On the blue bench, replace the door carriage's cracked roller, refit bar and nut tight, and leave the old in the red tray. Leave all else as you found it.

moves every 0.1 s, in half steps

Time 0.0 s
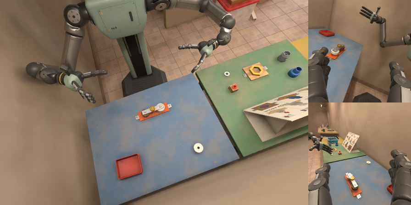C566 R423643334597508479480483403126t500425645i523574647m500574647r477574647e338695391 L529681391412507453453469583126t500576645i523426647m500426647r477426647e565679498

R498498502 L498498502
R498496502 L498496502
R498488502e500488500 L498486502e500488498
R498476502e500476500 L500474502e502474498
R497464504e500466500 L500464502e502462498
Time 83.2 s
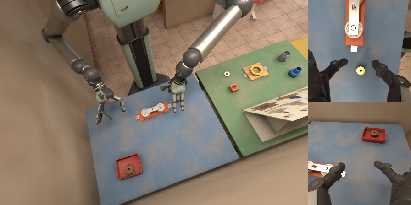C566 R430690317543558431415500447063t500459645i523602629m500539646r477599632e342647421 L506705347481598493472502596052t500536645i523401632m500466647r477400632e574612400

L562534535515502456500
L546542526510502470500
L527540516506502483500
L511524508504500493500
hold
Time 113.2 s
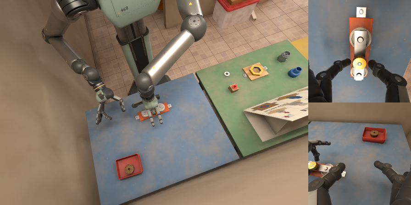C566 R430690317543558431415500447063t500459645i523602629m500539646r477599632e342647421 L474709331500600500473500596036t500528645i523398629m500474646r477397629e528615376

Lt500495500m500505500
Lt500496500m500505500
Lt500496500
Lt500500501m500501500
L501500504500504500500t500496499i500501502m500507498r500501501
L501500504500524500500t500492497i500504504m500513495r500504503
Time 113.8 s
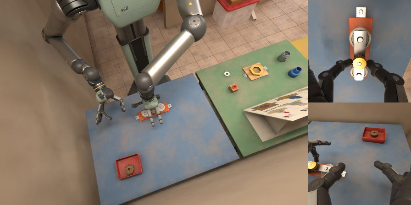C566 R430690317543558431415500447063t500459645i523602629m500539646r477599632e342647421 L474710331500600500474500597028t500524645i523397629m500478647r477398629e528615376

L502498502500548500500t500488496i500506505m500518494r500507506
L500498502500576500500i500508506r500507505e495474495
L500498502498598500500t500489496i500508506m500518494r500506505
L499496504498610500500i500505504m500517494r500506505
L500496502500614500500i500502501r500507504
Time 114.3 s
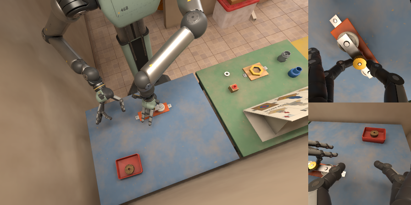C566 R430690317543558431415500447063t500459645i523602629m500539646r477599632e342647421 L475710331500600499547501588025t500522645i523411640m500479646r477406636e527609375

L500496502500612500500r500506504e488464491
L500496502500612500500r500505503
L500496502500612500500i500498499r500507504
L500496502500612500500
L500496502500612500500
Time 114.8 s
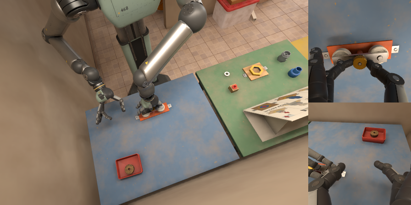C566 R430690317543558431415500447063t500459645i523602629m500539646r477599632e342647421 L475710331500600500599500514025t500523645i523414642m500480646r477415642e525600373

L500496502498612500500t500488496r500503502e491486496
L500496502498612500500e496502497
L500496502500612498500e494502501
L500496502500612498500e492500500
L500496502498614500500r500499499e498502498
